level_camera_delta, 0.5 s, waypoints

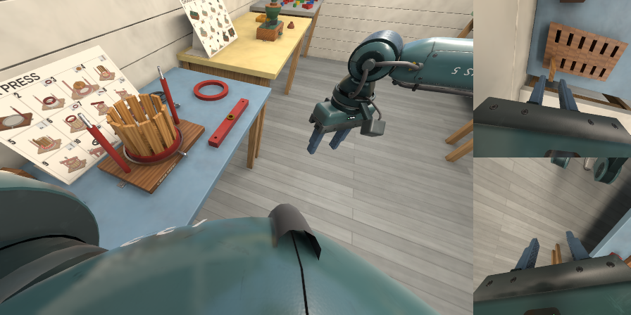R 219 321 300, -1 100 0, -97 0 -26, 54. L -795 312 92, 0 100 0, 93 0 -36, 26. Base. Head 14 51. Camera 1219, 0 77 63, 100 0 0

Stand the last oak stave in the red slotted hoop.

R500500500 L501521504500498500500 B500500501 E500500
